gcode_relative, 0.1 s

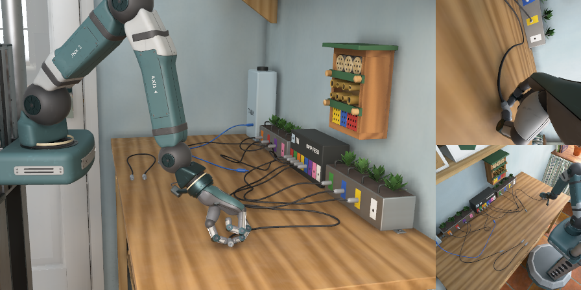R 499 -231 3, 6 -50 -87, 99 13 0, 2, tips 18 34 107, 19 58 107, 7 45 63. Base. Camera 371 -1303 479, 8 97 -22, 100 -8 2

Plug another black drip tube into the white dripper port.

G91 G1 X0.7 Y0.0 Z-0.1 A-0.4 B0.0 C0.0 S0.0
